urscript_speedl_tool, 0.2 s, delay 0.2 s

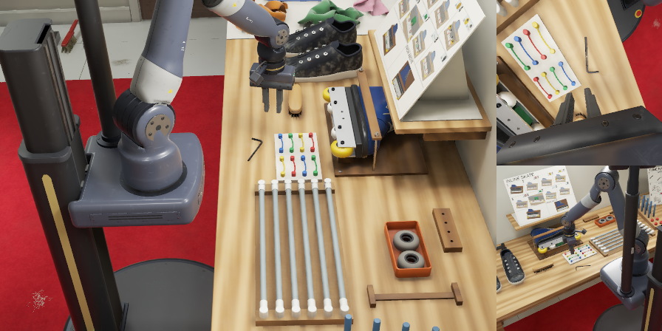R 27 1032 1511, 0 100 0, -97 0 23, 22. Base. Camera 1144, -2 63 78, 100 4 0

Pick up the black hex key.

speedl(in_tool([0.046, 0.025, 0.144, -0.02, 0.03, 0.10]), a=5)
rq_move(203)
set_base([0.000, 0.000, 0.00])
